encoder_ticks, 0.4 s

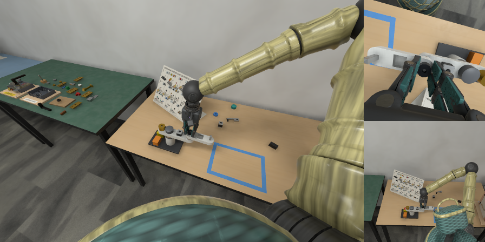R joints 135 43 37 131 -75 -57 -72, 556 -190 171, 1 1 -100, 64 77 1, 26. Torso joints 645. Base. Head -16 45. Camera 128 -23 696, 68 -19 -71, -27 -96 0
3587,2533,2473,3535,1195,1404,1234,26,645,0,0,2048,1867,2561

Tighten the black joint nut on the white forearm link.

3628,2488,2417,3536,1224,1460,1775,19,645,0,0,2048,1868,2560
